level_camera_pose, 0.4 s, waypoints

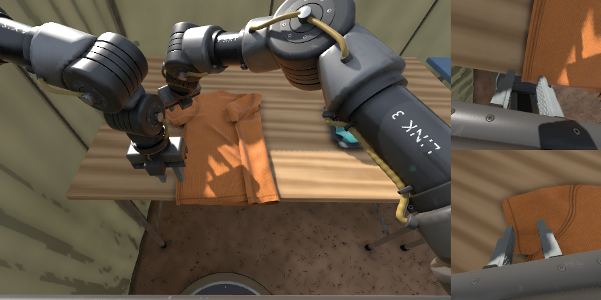R -155 450 536, -29 85 45, 81 -3 58, 34. L -131 449 268, 9 100 0, 100 -9 -1, 34. Base. Head 0 52. Camera 1292, 0 79 62, 100 0 0
R461612384471585545581497558034 L467612317509600500600491499034 B500500500 E500500

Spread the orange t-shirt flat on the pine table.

R450615385460579547568491573034 L468616317509600500600491499034 E500499
